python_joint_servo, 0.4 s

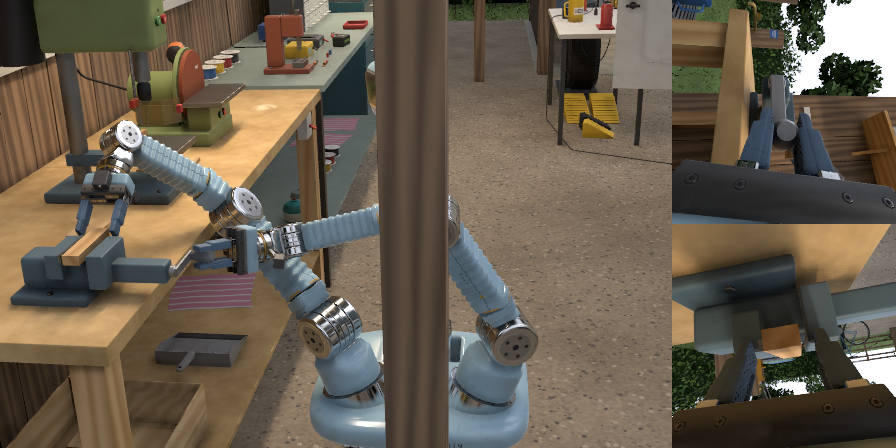R joints -51 -24 -61 45 -17 90 -38, 309 -626 1007, 79 1 -62, -1 100 0, 62. L joints -68 42 19 86 -126 55 18, 309 -412 951, 74 -66 13, -17 0 98, 25. Torso joints 234. Camera 1903 157 1636, -92 -17 -35, -16 99 -4
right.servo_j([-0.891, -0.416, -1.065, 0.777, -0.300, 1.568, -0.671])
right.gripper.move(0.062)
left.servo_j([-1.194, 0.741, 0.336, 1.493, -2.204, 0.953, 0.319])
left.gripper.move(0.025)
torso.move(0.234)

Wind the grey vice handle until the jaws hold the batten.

right.servo_j([-0.831, -0.428, -1.015, 0.784, -0.295, 1.587, -0.678])
left.servo_j([-1.190, 0.749, 0.332, 1.521, -2.231, 0.968, 0.358])
left.gripper.move(0.000)
